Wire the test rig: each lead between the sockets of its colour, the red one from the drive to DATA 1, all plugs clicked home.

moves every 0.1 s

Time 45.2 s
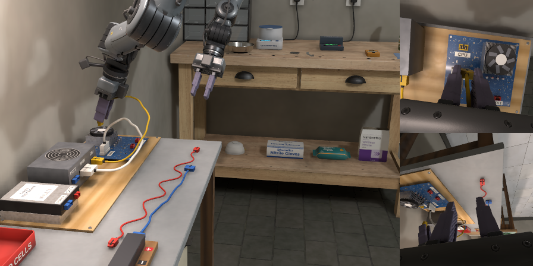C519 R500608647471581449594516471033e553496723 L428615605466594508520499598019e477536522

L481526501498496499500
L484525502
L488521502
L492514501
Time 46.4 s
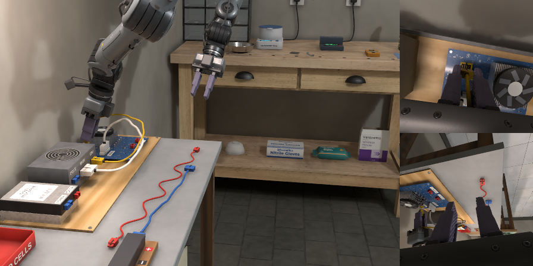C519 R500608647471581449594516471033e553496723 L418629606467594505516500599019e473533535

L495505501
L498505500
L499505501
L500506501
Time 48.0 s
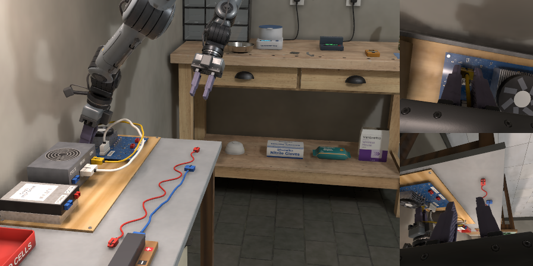C519 R499608647471581449594516471033e553497723 L417634607466594506517500599019e473532539

L500498501
L500498501500499500500
hold
hold
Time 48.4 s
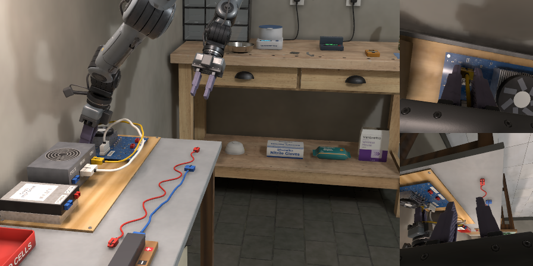C519 R500608647471581449594516471033e553496723 L417634607466594505516500599019e473532540

L500500500
hold
hold
hold
L500500500500500500512
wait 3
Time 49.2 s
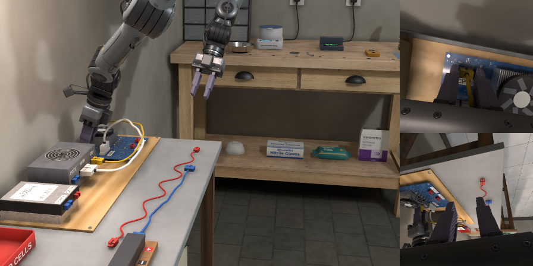C519 R500608647471581449594516471033e553496723 L417634607466594505516500599032e473532540

hold
hold
R500500500500500500495
L500497500
L501493500
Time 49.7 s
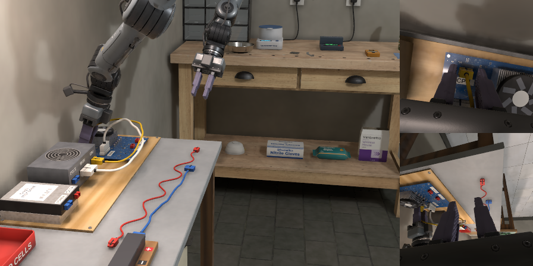C519 R500608647471581449594515471028e553496723 L417633607466594505516500599031e473532540

L505484500
L510474499500500500492
L514464497
L516457495
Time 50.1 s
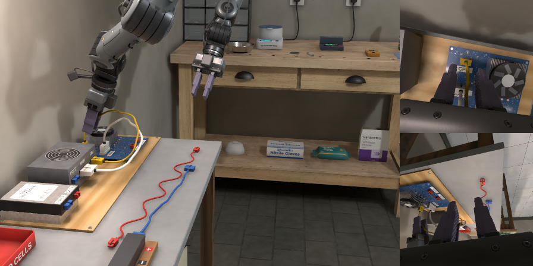C519 R500608647471581449594515471028e553496723 L422620606466594505516500599029e474533530

L517458488500497500500
L517464478500493500500
L517477463499488501500
L516488449499483501500
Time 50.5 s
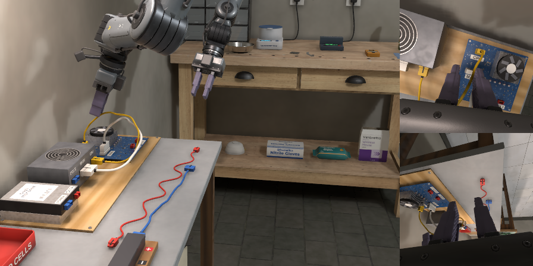C519 R499608647471581449594515471028e553496723 L429607594464593501502500600023e480537516

R500502497502500499500 L516496440498480501500
R499504493504500498500 L516500435498478502500
R498507487507501497500 L516501434498477502500
R498511480511501495500 L517501433498477502500
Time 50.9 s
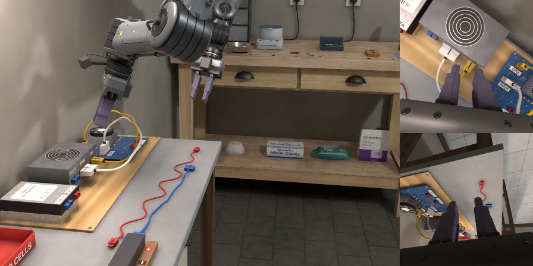C519 R499611643474586456595514471028e551499722 L437606565464592486469502595023e492537497

R498515474514501493500 L517502435499477502500
R497516472516502492500 L517503435499478502500
R497516472517502491500 L517508436498479502500
R497516472517501491500 L518514438498480502500
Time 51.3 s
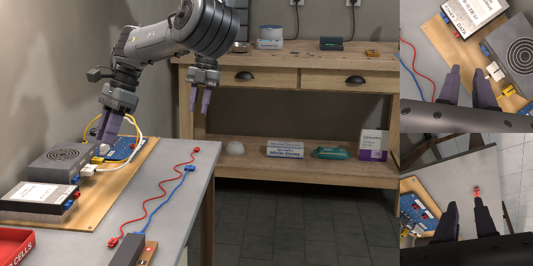C519 R498618631484596478596509472028e539513712 L445608537468591473439502580023e503531480

R497515471517501492500 L517519439499482501500e520483471
R497515471517501492500 L518522440499483501500e520484475
R499515475517501492500 L520524441498483502500e517484479
R499515479518502491500 L518524441498483502500e516486483
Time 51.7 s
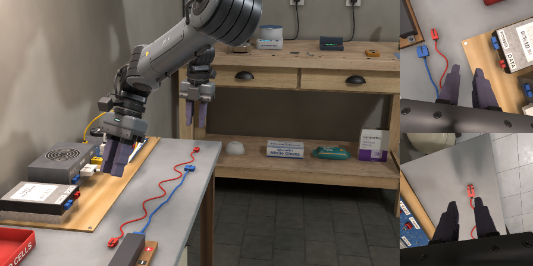C519 R497624619495600504596505472028e525529691 L453618510474590464420502561023e512524468

R501516488518502491500 L517525445499482501500e516491489
R502516495517501491500 L514526450499482502500e515498496
R504515503515501492500 L510525463499484502500e511504503
R504512506512501494500 L505522475499486501500e507508508
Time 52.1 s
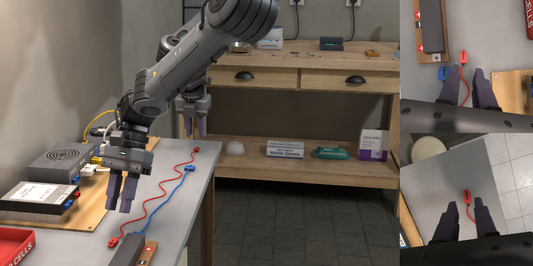C519 R498631617507596527596501471028e519538666 L459629491483589457408501538023e518523466

R503508506508501496500 L501515486500490501500
R501504504504501498500 L500508495500495500500
L500503499500498500500
L499501500
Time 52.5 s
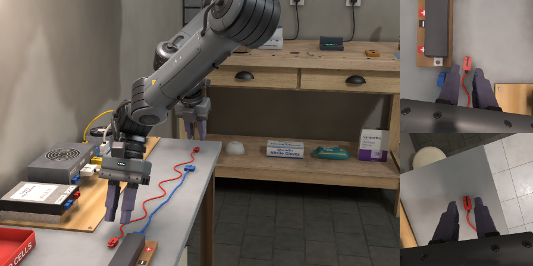C519 R498632619510594532596500470028e517539660 L459633488486588456405500531023e519525469

hold
hold
R501503501 L500502499
R501507502 L499505498500499500500
R501512504 L497511495500496500500
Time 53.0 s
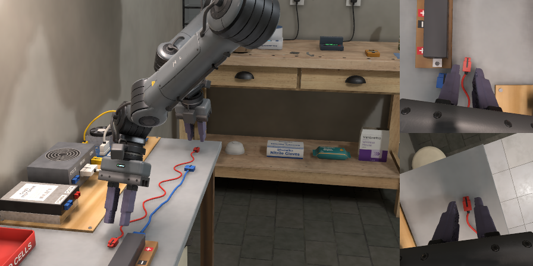C519 R499634619510594532595500470028e517539660 L458634487486588456405500531023e519525469

R501517506501499500500 L496516493500495500500
R501517506 L497515493500496500500
R501514504 L498512493
R501509503 L499508495500499500500
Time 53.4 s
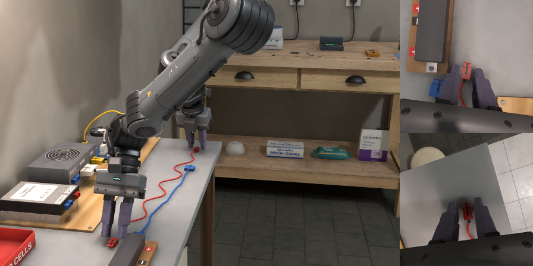C519 R499641621510594533596500471028e517539661 L457640484488588455403500525023e517529473

R501504502499500500472 L499504498500499500476
R500502501 L499502499
hold
hold
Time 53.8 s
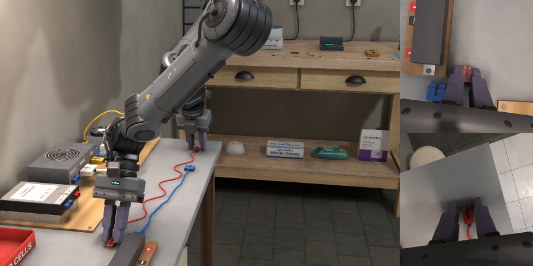C519 R499642622510594533596500471027e517539661 L457641484489588455403500524014e517529474

hold
hold
R501499500 L500499500
R501497500 L500497500
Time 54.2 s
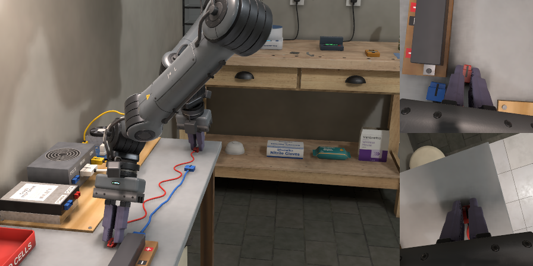C519 R499642622510594533596500471014e517539661 L457641484489588455403500524013e517529474

R500494500 L500494500
R500487499 L500487500500501501500
R500481500498500501500 L499480502500503501500
R499479500494500503500 L498478505500508500500
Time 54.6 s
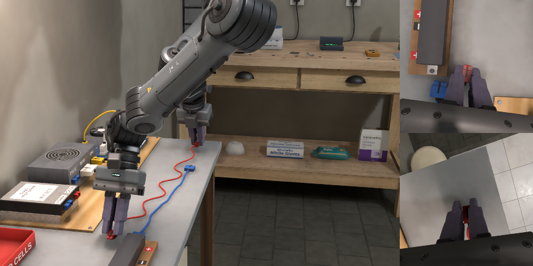C519 R499636622509595531596500471014e518539664 L457636484487588455403499526013e519526470

R498480502490499505500 L495480511500513500500
R498484502485499508500 L493487517500521500500
R498488502481499509500 L491494522500527500500
R498489502479498510500 L491497525500530500500
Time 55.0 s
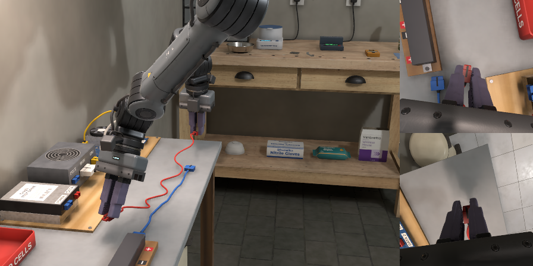C519 R499629622499599511596504472014e523533684 L454630491474588461416499554013e512519463

R498489500478498510500 L492497525500532500500
R499488500478498510500e517469546 L492498524500532500500
R498488500478498511500e520472539 L492499525500532500500
R496487501478499511500 L492500527500532500500
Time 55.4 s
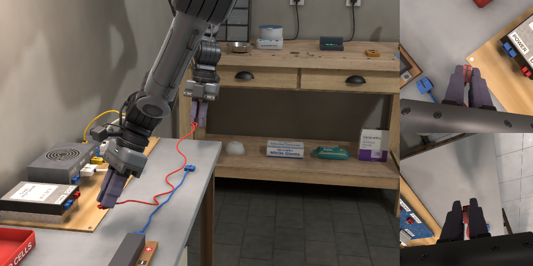C519 R498624622484596479596510473014e530520704 L450629502459588477451500587013e503514461

R497487501478499511500 L493500526500532500500
R498489501481498510500 L492500526500531500500
R498491502485499508500 L492502525500530500500
R498494502491500505500 L489504521500525500500
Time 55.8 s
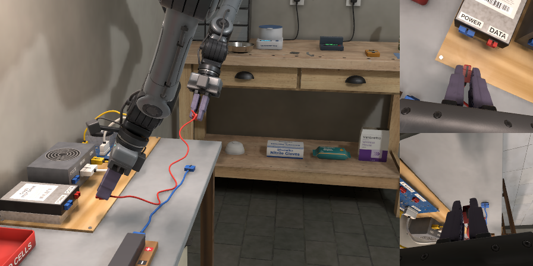C519 R497619623473584453595515471014e540514712 L446629514453588498497500600013e498513461

R499497501495500503500 L486505517501519500500
L485506512501511499500
L485506507500505499500
L489504504
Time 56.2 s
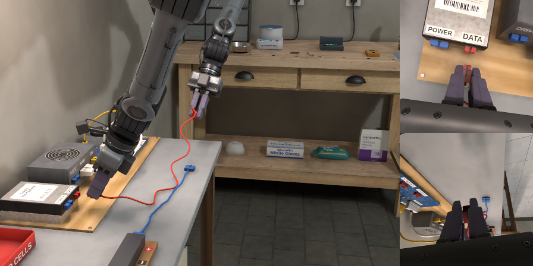C519 R497618623470581449594516470014e541513713 L440632519454588508516500599013e494514464

L495501501
L499500499
hold
hold
hold
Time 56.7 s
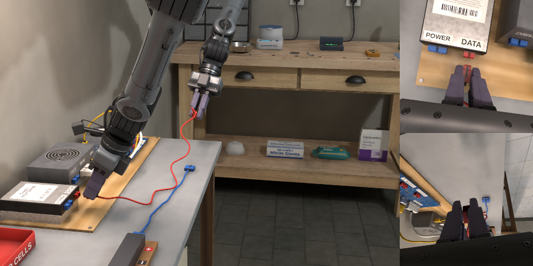C519 R497618623470581449594516470014e541513713 L439632519454589508516500599013e494515464

L498500500500500501500
L496500501
L495500501
L494500501
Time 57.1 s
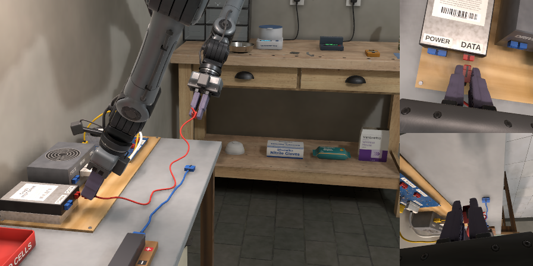C519 R497618623470581449594516470014e541513713 L437632519453588508516500599013e494515465

L495500501
L495500501
L492499501
R500500500 L488497502500500501500
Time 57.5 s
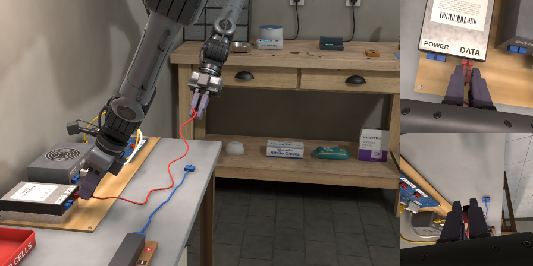C519 R497618623470581449594516470014e541513713 L435632520454588508516500599013e493515465

L481495503501499503500
L473493505502498505500
L469491506502498506500
L465489506502498507500
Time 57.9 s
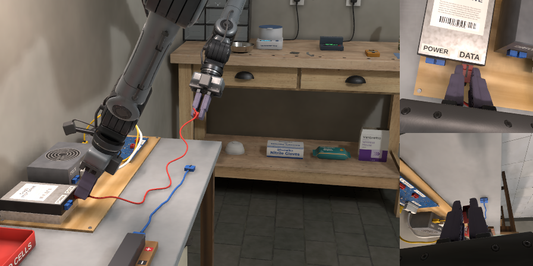C519 R498618623471581449594515470014e541513713 L434632520454589507516500599013e492516466

L464489506
L466490506
L478493504502499506500
L491497501501500504500
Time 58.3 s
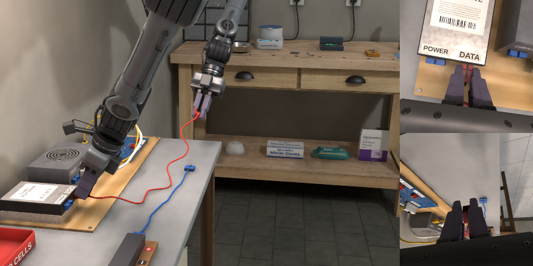C519 R498618623471581449594515470014e541513713 L434632520455589507516500599013e492516466

L499499500501500502500
L504500500500501500500
L505501500
hold
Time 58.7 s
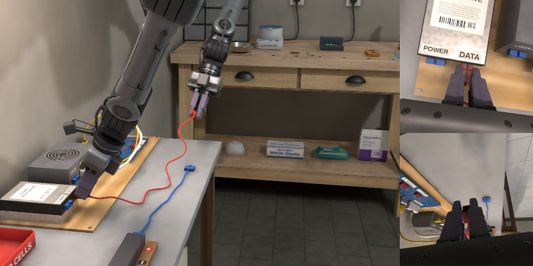C519 R496618623470581449594516470014e541513713 L434632520454588507516500599013e492516466

hold
L501500500500500500500
hold
hold
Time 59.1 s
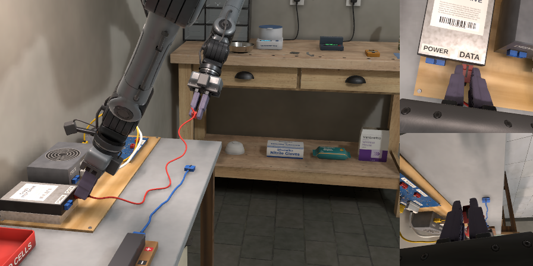C519 R497618623470581449594516470014e541513713 L434632520453588507516500599013e492516466

hold
L500500500
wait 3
L500500500500500500512
hold
hold
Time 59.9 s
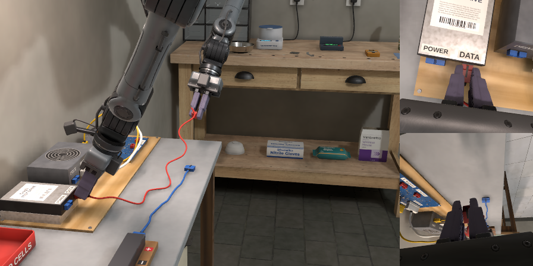C519 R497618623470581449594516470014e541513713 L434632520453588507516500599016e492516466

hold
L501499500
L504497499
L509493498500500499540
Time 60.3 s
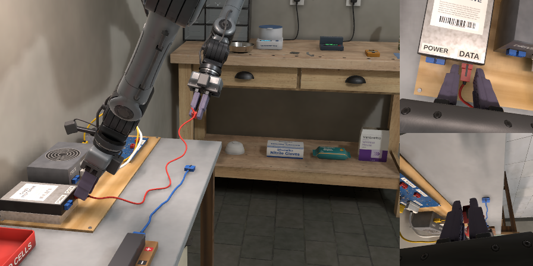C519 R497618623470581449594516470014e541513713 L434632520453588507516500599025e493515465

L513484498500501499540
L516473501500502500540
L520466507501505501540
L524464516502509503500
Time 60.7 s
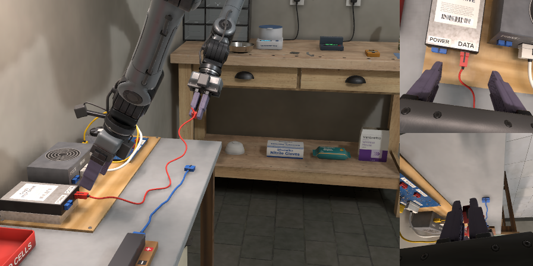C519 R497618623470581449594516470014e541513713 L442621521454588510520500598083e494507459

L526468531504516504500
L527473545505523505500
L528477553506527507500
L529478556507528508500
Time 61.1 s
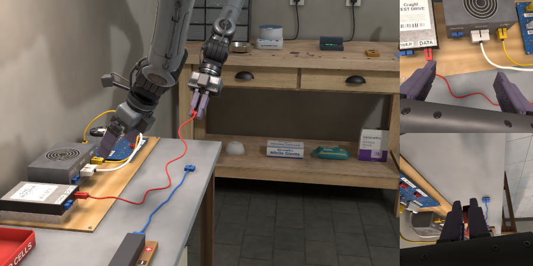C519 R497618623470581449594516470014e541513713 L453608539454583530550496586094e496504456

L529478556507529507500
L529480556507529507500
L530484556507529507500
L530489555506528507500
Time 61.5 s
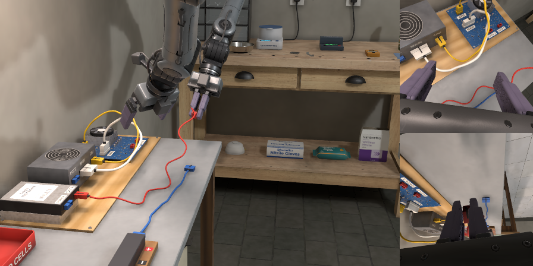C519 R497618623470581449594516470014e541513713 L466600563464574557583496556094e495508458

L530496553506528507500
L530502551507528507500
L530505550507527506500
L530506550506527506500
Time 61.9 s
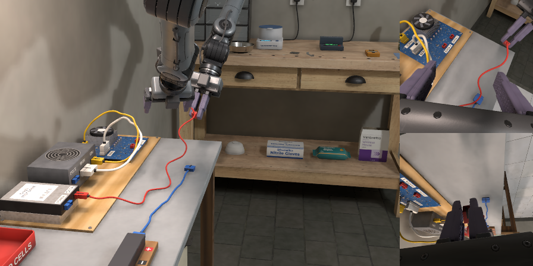C519 R497618623470581449594516470014e541513713 L480600587485565575598503517094e491518468

L529506549505527507500
L528506546505525506500
L525505539505522505500
L520503531504517504500
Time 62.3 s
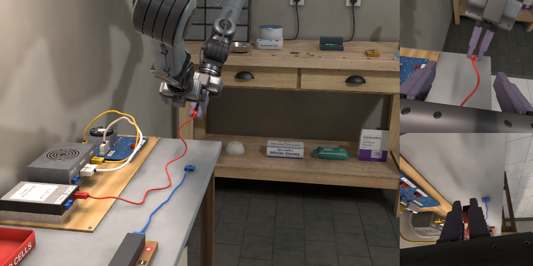C519 R497618623470581449594516470014e541513713 L492602607509558581597513480094e485527483

L512502518502511502500
L506501509501506501500
hold
hold
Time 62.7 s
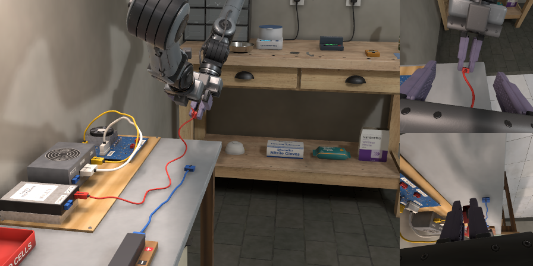C519 R497618623470581449594516470014e541513713 L495603613517556581594516470094e482529489

hold
L500501500
L500504501
L500507502
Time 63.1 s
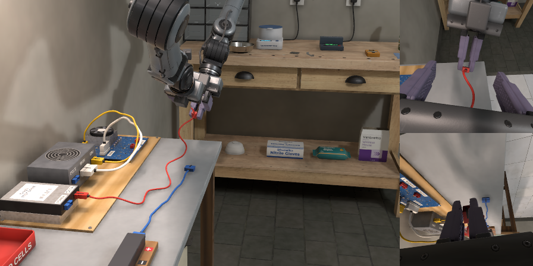C519 R497618623470581449594516470014e541513713 L495604613517556581594516470094e483529489

L501514505e498504510
L501519508500500500460e495506516
L501519512500500500460e493506520
L501516513500500500460e492504521
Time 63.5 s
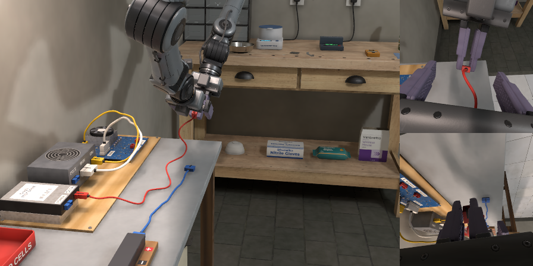C519 R497618623470581449594516470014e541513713 L496611617517556581594516470088e481531495

L501512512e494503518
L501509510500499500460e496503514
L502506506499500500461e496501510
L501502503499500500460e495499506
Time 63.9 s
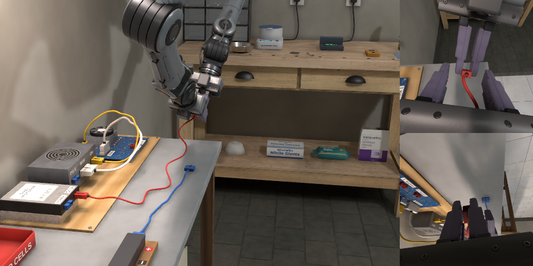C519 R497618623470581449594516470014e541513713 L497615621517557581594515470054e478532502

L499501501500500500460
L500501500500500500460
L501500500500500500460
L500499500500500500469
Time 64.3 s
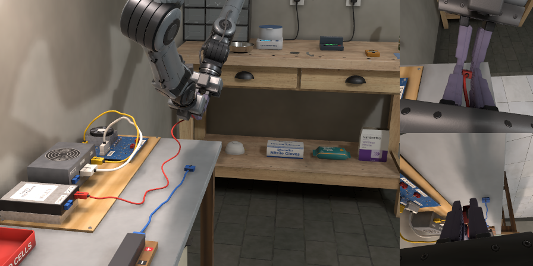C519 R497618623470581449594516470014e541513713 L497615621517557581594515470015e478532503

L500500500
hold
hold
R500500500500499500513
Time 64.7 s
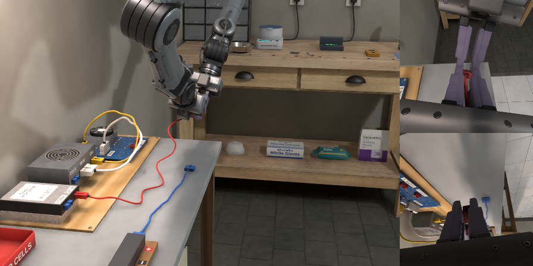C519 R497618623470581449594516470014e541513713 L496615621516557581594515470013e478532503

hold
R501500500500500500500
hold
R500500500
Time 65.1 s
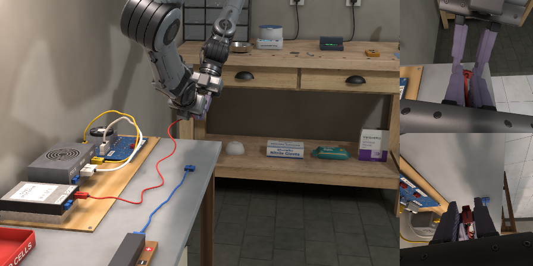C519 R497618623471581449594516470027e541513713 L496615621516557581594515470013e478532503

hold
hold
R501498501
R502494504 L500499499
R505487509 L499498498
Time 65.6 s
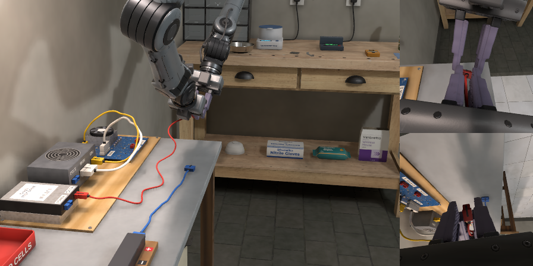C519 R498616624471581449594516470027e542512713 L496615620517557581594515470013e478532502

R509480514 L498497496500499500500
R515477518 L496494494499496499500
R520478521 L493491494498492498500
R524482522 L487491497495485495500
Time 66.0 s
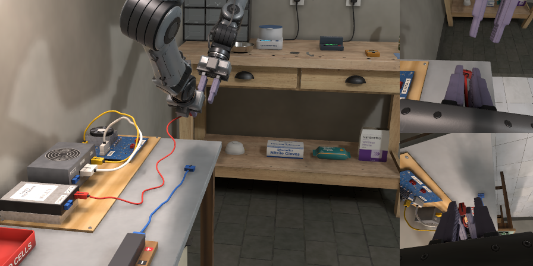C519 R505606633470581449594516470027e549502720 L494612618510559580597512479013e478531499

R527486523 L483492502493478493500
R529487523 L481492506493474493500
R529488523 L480493507492472492500
R526489522 L480493507491471492500
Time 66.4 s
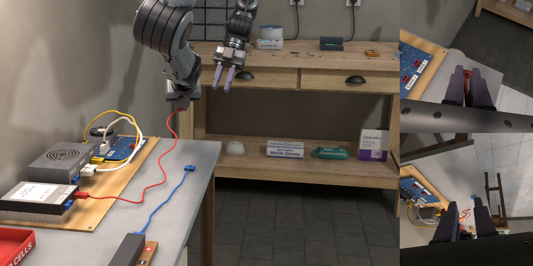C519 R517601643471581449594516470027e559490725 L485609620487568572598500518013e484534498

R523490519 L480493507491472492500
R518493513 L481495506492472492500
R510496508 L480498505492472492500
R504498504 L481501505491472492500
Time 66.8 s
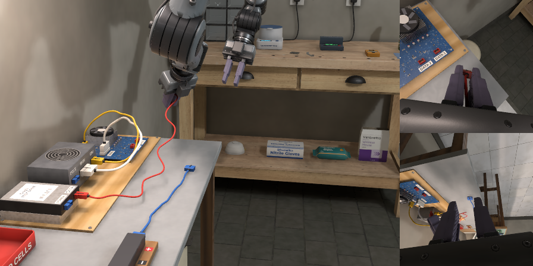C519 R524598648471581449594516470027e564482727 L476607623469579553581493558013e490539505

L481504505491471492500
L483506505491472492500
L483507504491472492500
L483507504492472492500
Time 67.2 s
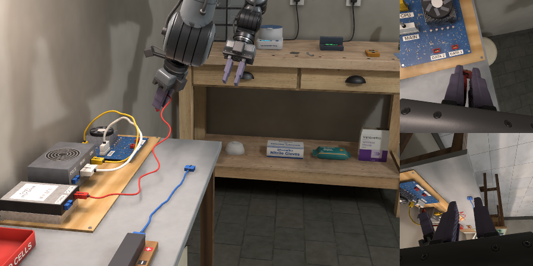C519 R524598649471581449594516470027e564482727 L469610625463589527548494587013e495543520

R500500500 L484508504492473492500
L484512504493477494500
L483516504494483495500
L483522503496490497500
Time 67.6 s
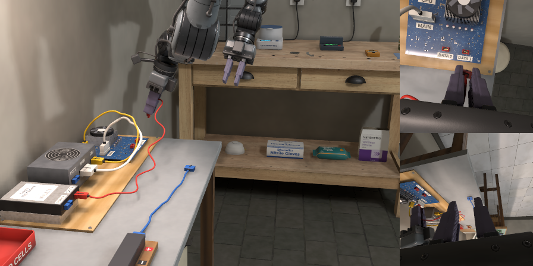C519 R524598649471581449594516470027e564482727 L461616626466594506518500598013e498544536

L484526503499495499500e507498522
L485526503
L488522502500500500500
L491514501
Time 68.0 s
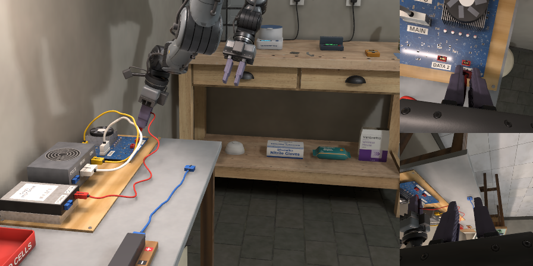C519 R524598649471581449594516470027e564482727 L455627627466594505516501599013e500543545

L496507501
L499503500
hold
hold
hold
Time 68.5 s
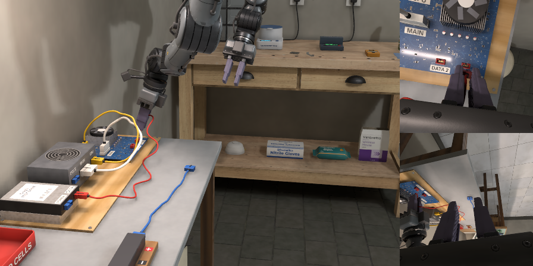C519 R524598649471581449594516470027e564482727 L455628627466594505516500599013e500542546

L497503500
L494505501
L494506501
L496505501
